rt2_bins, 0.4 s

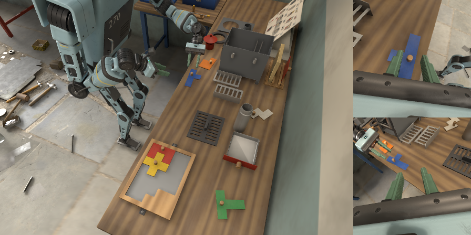R 374 -108 215, 57 58 -59, 71 -70 0, 37. L 434 147 68, 13 -78 -61, -99 -17 0, 39. Base. Camera 728 -842 940, -22 55 -80, 93 37 0

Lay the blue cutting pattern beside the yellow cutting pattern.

0 128 128 128 128 128 128 168 129 123 119 128 128 128 165 128 128 128
